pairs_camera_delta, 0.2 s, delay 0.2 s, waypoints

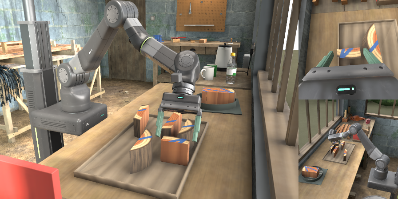R 78 103 730, -19 94 -28, -95 -10 31, 97. Base. Camera 402, 0 -96 -29

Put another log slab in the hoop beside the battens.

position x=+0 y=+21 z=+6 rotation rx=+0.8 ry=+0.0 rz=-0.2 | base forward=+0 left=+0 turn_left=+0.0
